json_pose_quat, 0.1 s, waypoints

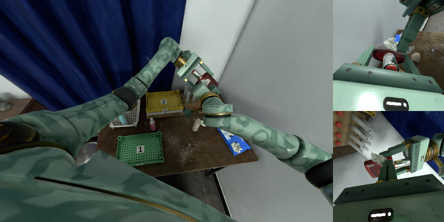R 540 47 313, 88 36 -30, -11 78 62, 2. L 580 42 313, -8 -87 -49, -61 43 -67, 76. Base. Head 24 53. Camera 127 30 637, 56 24 -80, 40 -92 0
{"right": {"position": [0.540, 0.047, 0.313], "rotation": [0.504, 0.127, 0.797, 0.309], "gripper": 0.002}, "left": {"position": [0.580, 0.042, 0.313], "rotation": [0.193, 0.259, -0.824, 0.466], "gripper": 0.076}, "base": [0.000, 0.000, 0.000], "head": [0.414, 0.918]}

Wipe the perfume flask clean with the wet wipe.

{"right": {"position": [0.547, 0.006, 0.283], "rotation": [0.505, 0.127, 0.796, 0.308]}, "left": {"position": [0.579, 0.039, 0.315], "rotation": [0.196, 0.257, -0.823, 0.466], "gripper": 0.066}, "head": [0.410, 0.917]}
